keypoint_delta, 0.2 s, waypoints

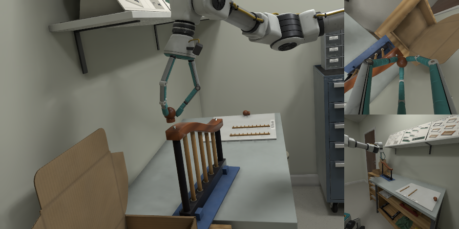R -36 209 839, -30 95 -12, -95 -30 2, 26, tips 0 -19 199, 18 10 199, -17 10 199. Base. Camera 560, -4 25 97, 99 14 0

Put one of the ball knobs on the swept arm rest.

R502500498481495503510503500t501511497i486490495m511493496 B500500500
